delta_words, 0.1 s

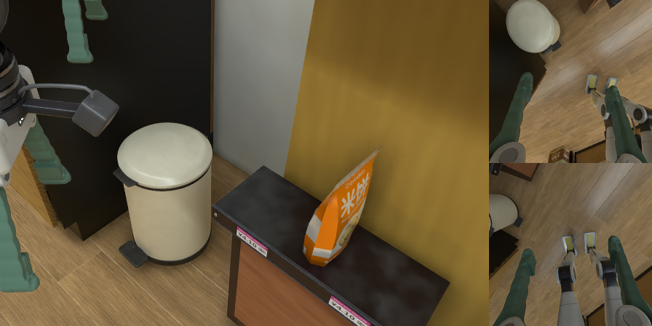R -195 369 282, 0 100 0, 8 0 -100, 124. L -223 329 620, 0 100 0, 7 0 -100, 124. Camera 1142, 4 69 72, 100 -6 0

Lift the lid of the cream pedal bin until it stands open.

R right 0 tipaway 0 L left 2 down 10 away 2 tipaway 1 ccw 2 tipright 1 close 18
